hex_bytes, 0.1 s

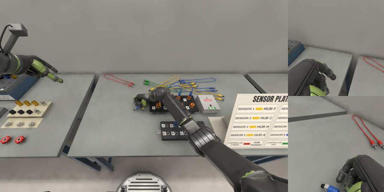R -43 606 438, -38 88 -28, -61 -1 79, 13, tips 18 27 107, 17 67 108, 7 44 74, -10 40 66, -21 39 60. L -361 283 370, 36 88 30, 64 0 -77, 48, tips 15 -4 124, 15 -90 125, 7 -44 75, -10 -40 66, -21 -39 59. Base. Head 0 48. Camera 619, 0 75 67, 100 0 0

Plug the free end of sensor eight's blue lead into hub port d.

7F47FD81F7E9808844DC28008008008008008008008008008008008008008008008008008008008008007F7800800800800800800800800800800800800800800800800800800800800
